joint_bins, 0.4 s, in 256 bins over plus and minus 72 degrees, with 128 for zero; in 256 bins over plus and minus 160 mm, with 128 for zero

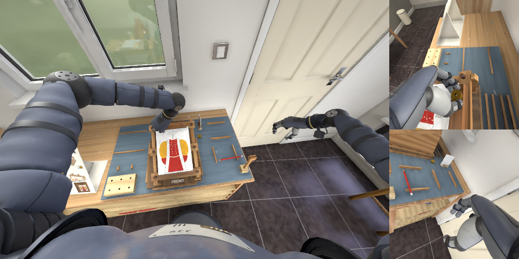R joints 53 58 -61 62 109 -59 -66, 582 -415 988, 0 0 -100, 59 81 0, 49, tips 15 15 124, 23 79 126, 6 79 125, -10 40 67, -21 39 60. L joints 92 27 -118 89 80 -93 -157, 549 230 1023, 41 9 -91, 62 -76 21, 20, tips 15 -28 124, 24 -62 125, 6 -63 125, -10 -43 56, -22 -42 51. Torso joints 854. Base. Head 6 52. Camera 125 8 1558, 61 6 -79, 11 -99 0

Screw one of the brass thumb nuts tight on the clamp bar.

128 128 128 128 128 128 128 131 128 128 128 128 128 128 128 128 128 128 128 128 128 128 128 129 126 124 132 121 127 119 13 128 128 128 128 128 128 128 128 128 128 128 128 128 128 128 128 128 128 128 128 128
